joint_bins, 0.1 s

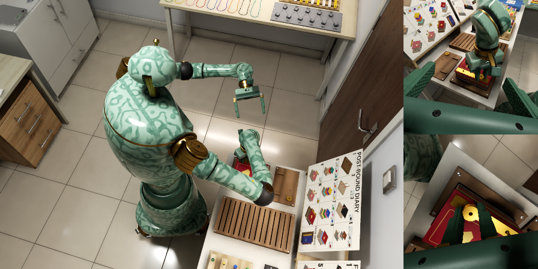R joints 56 51 -82 116 87 -97 7, 363 -219 85, 0 0 -100, 100 -3 0, 22. L joints 60 6 -52 66 -101 92 -112, 462 -105 273, -38 -83 -40, -86 48 -19, 110. Torso joints 373. Base. Camera -187 -711 1521, 27 44 -86, 84 -55 -2

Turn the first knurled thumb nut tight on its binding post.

128 128 128 128 128 128 153 1 128 128 128 128 128 128 128 255 128 128 128 128
